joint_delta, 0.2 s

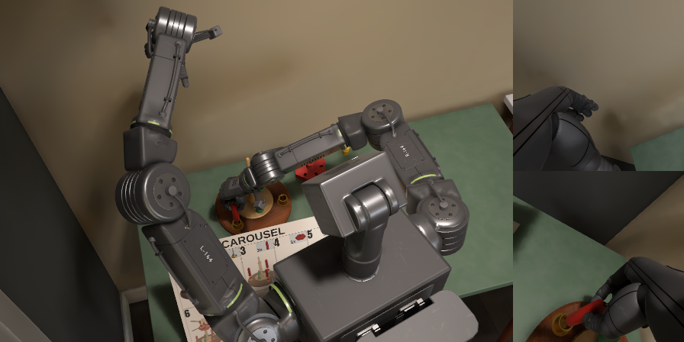R joints 82 21 -103 97 57 -44 40, 505 54 118, 0 0 -100, 64 77 0, 5, tips 13 26 104, 13 50 105, 6 38 53, -8 36 47, -18 35 43. L joints 145 16 -120 62 117 -77 38, 581 102 587, 0 0 -100, -100 0 0, 81, tips 13 10 103, 18 -89 104, 3 -90 105, -11 -90 102, -24 -88 86. Torso joints 724. Base. Camera -310 340 1439, 54 -24 -80, -48 -87 -6

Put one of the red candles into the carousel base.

R499501500501496499502495t502513496i502486495m500500500r500499501l500500500 L500500500500500500500500 B500500500
